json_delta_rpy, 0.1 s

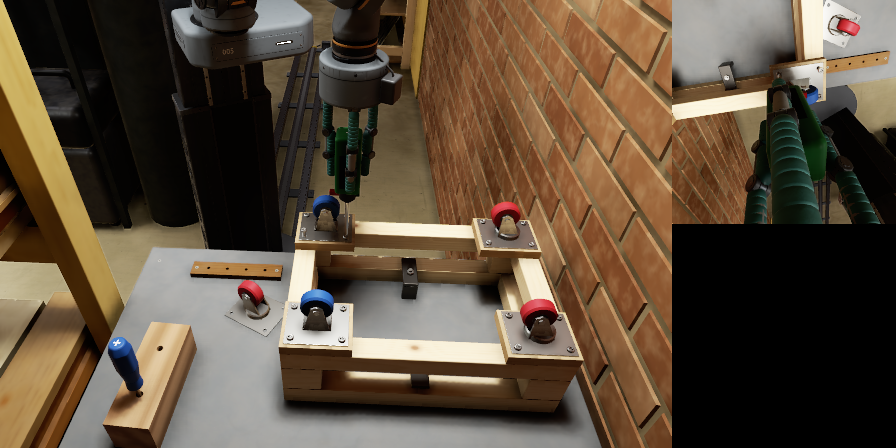R 615 48 296, 2 -2 -100, 13 -99 2, 48. Base. Camera 1233 -269 775, -69 33 -65, 42 91 1

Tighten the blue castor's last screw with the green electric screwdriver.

{"arm": {"position": {"x": -1.1, "y": 0.2, "z": 4.0}, "rotation": {"roll": 0.1, "pitch": -0.1, "yaw": 1.0}, "grip": 0.31}}
